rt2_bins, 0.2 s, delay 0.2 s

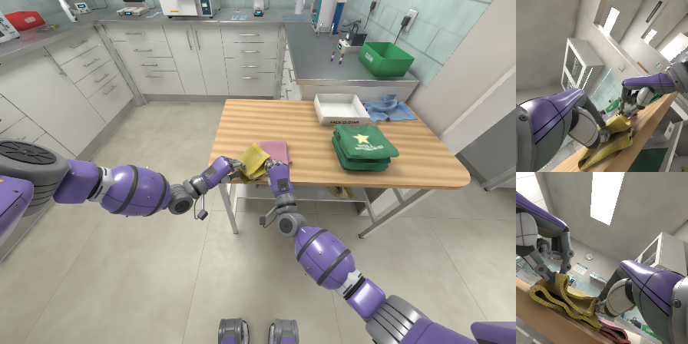R 563 -40 846, 91 19 -37, 36 8 93, 0, tips 15 38 125, 16 53 126, 6 45 63, -10 43 56. L 541 56 841, 53 -63 -57, -36 44 -82, 0, tips 16 -39 123, 16 -57 124, 7 -45 63, -10 -43 56. Base. Head 0 52. Camera 161 0 1310, 62 0 -78, 0 -100 0

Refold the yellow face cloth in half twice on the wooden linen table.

0 128 128 128 128 128 128 255 128 128 128 128 128 128 128 128 128 128 128 128 127 129 128 129 129 131 255 128 128 128 128 128 128 128 128 128 128 128 128 128 128 128 128 128
